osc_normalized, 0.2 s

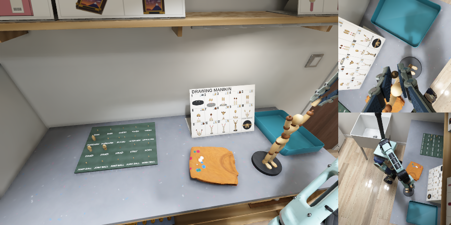R 508 -412 1176, 32 6 -95, -53 -82 -23, 16. Base. Head 3 39. Camera 6 139 1492, 78 4 -63, 5 -100 0

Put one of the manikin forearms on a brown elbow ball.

[-0.025, -0.028, -0.032, 0.000, 0.000, 0.000, 1.00, 0.000, 0.000, 0.000, 0.000, 0.000]
